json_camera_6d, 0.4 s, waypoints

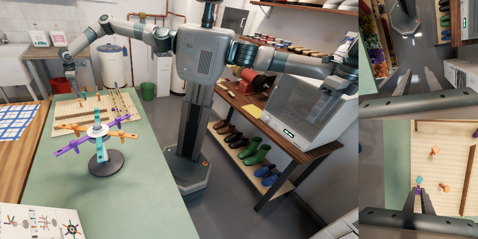R -744 -203 1188, -10 79 60, 33 60 -73, 17. L 523 -6 625, -9 79 61, 92 -18 36, 44. Base. Camera 1595, 10 -79 -60
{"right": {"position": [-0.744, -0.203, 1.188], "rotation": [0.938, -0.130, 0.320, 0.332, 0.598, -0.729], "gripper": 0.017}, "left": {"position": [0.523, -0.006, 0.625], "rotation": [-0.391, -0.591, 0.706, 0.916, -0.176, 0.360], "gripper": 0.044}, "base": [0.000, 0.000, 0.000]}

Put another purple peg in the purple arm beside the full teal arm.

{"right": {"position": [-0.704, -0.246, 1.120], "rotation": [0.924, -0.153, 0.351, 0.370, 0.592, -0.716], "gripper": 0.009}, "left": {"position": [0.524, -0.007, 0.625], "rotation": [-0.391, -0.591, 0.705, 0.916, -0.175, 0.361], "gripper": 0.044}, "base": [0.000, 0.000, 0.000]}
